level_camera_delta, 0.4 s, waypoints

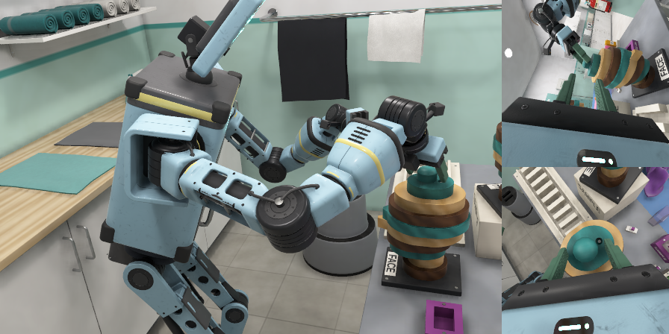R 349 496 970, 41 82 40, 71 -1 -70, 68. L 276 490 1164, 25 0 -97, 0 100 0, 37. Base. Camera 765, -4 42 91, 99 10 0

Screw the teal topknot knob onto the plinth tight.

R502501502475473519500 L500500500 B500500500
